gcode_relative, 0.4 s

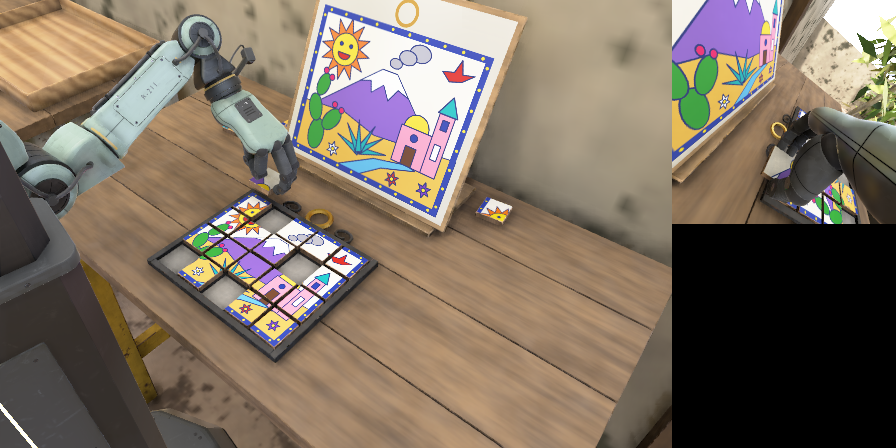R 69 -499 61, 0 0 -100, -99 -17 0, 47, tips 19 23 149, 31 89 150, 8 89 150, -13 52 68. Base. Camera -623 -89 674, 57 -47 -68, -64 -77 0

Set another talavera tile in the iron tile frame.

G91 G1 X-84.9 Y31.3 Z0.1 A0.5 B0.0 C0.7 S32.7
